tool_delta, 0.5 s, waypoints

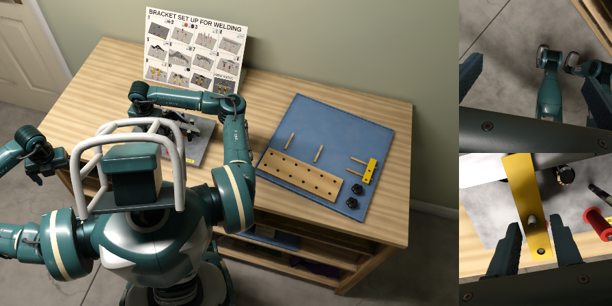R -278 1107 809, 0 100 1, 96 0 -27, 32. L -531 1044 581, 0 100 0, 96 0 29, 110. Base. Camera 1200, 1 84 54, 100 -1 0

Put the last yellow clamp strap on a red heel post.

R510568468500500502505
